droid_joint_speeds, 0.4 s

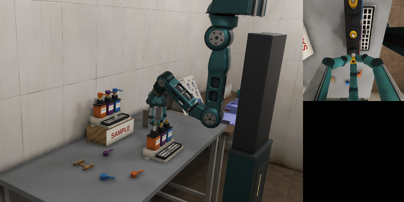R joints -13 -7 135 -23 -94 -151, 358 21 180, 0 0 -100, -91 42 0, 14, tips 0 -16 152, 12 7 152, -13 8 153. Torso joints 836. Base. Camera -455 1214 702, 55 -79 -28, -81 -59 6

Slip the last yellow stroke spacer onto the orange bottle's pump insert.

[0.00, -0.06, -0.11, 0.00, 0.16, 0.07, 1.00, 0.000, 0.000, 0.000, 0.000, 0.000, 0.000, 0.000, 0.000, 0.000, 0.000, 0.000, 0.000, 0.000]
